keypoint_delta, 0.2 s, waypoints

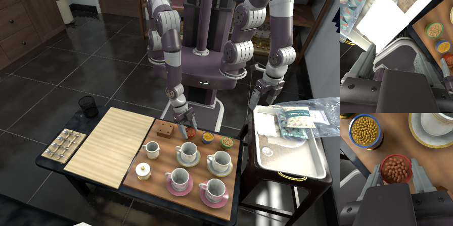R 89 779 603, 33 86 -38, -76 0 -65, 56. L 380 598 614, 0 100 0, -93 0 -36, 78. Base. Camera 822, -1 73 69, 100 1 0

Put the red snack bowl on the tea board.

R500500500509501508491501492 L500500500500500500500500500 B500500500
